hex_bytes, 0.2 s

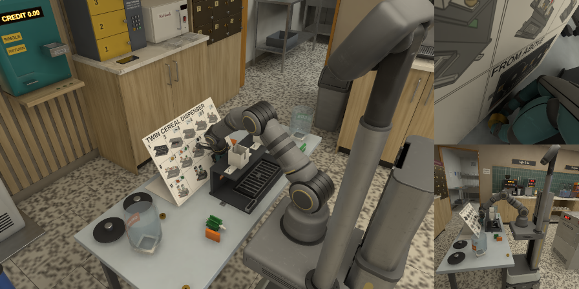R 11 869 1052, -4 96 -29, 44 28 85, 0, tips 13 30 104, 14 50 105, 5 37 58. Base. Camera 887, -1 57 82, 100 1 0

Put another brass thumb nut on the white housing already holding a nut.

7FC7EF7B1800800800FFF7F97D48137F584081A8008017EE800800800
